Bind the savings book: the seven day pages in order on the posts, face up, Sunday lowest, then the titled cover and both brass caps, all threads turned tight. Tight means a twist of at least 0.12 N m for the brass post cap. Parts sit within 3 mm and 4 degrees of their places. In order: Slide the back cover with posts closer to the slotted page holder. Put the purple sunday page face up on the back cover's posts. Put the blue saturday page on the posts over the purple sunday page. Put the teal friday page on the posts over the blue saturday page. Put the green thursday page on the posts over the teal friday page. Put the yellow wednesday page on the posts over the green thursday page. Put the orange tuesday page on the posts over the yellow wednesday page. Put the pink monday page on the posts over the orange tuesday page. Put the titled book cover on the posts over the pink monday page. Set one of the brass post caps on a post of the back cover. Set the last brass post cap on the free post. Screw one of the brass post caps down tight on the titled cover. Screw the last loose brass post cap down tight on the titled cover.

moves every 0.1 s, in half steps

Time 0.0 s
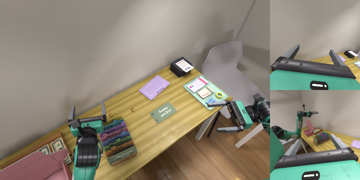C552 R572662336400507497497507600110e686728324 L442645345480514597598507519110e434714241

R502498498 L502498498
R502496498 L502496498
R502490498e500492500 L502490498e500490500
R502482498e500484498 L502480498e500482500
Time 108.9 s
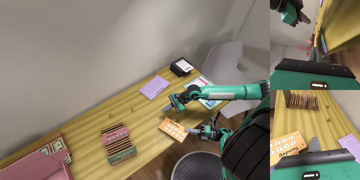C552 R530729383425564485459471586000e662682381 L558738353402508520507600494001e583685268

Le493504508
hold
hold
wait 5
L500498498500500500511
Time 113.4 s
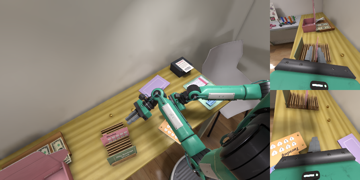C552 R529729383425564485459471586000e663683381 L476707353422542454461524589018e563686295

L487576511514494499500
L496560502508498499500
L500538494
L502518494
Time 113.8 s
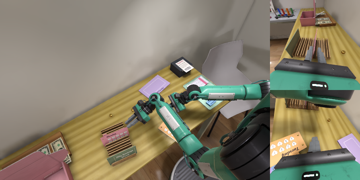C552 R530729382425564485459471586000e663683381 L475719353423545455459520589018e561686296

hold
hold
hold
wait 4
L496508494
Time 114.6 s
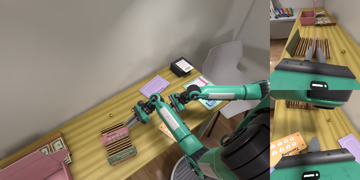C552 R530729382425564485459471586000e663683381 L475719353423545455459520589018e561686296

L491516489
L483520485
L477522482
L477518484
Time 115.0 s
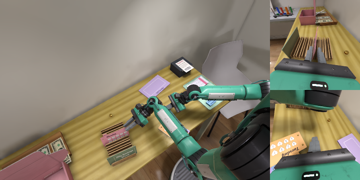C552 R530729382425564485459471586000e663683381 L472724351423545455459520589018e559686295

L483510489
L492504493
hold
L502498498
